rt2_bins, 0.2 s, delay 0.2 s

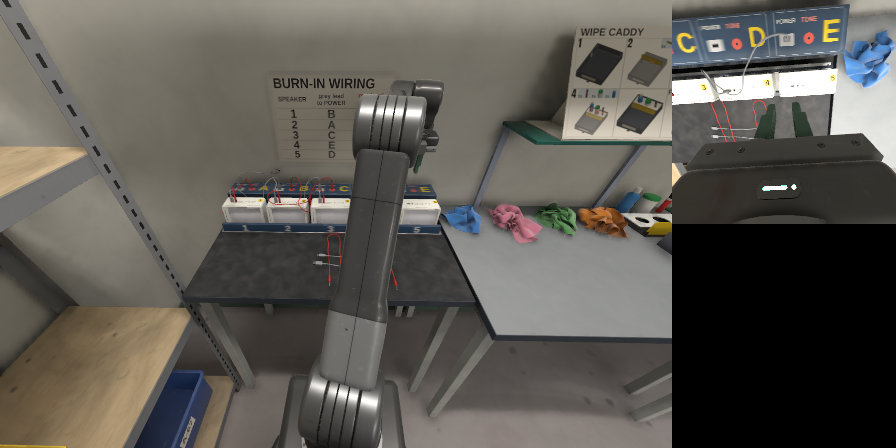R 686 -200 259, 15 0 -99, 5 -100 1, 23. Base. Head 3 38. Camera -81 4 623, 79 4 -62, 5 -100 0

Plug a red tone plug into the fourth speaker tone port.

0 103 140 121 127 156 131 202 128 128 128 128 128
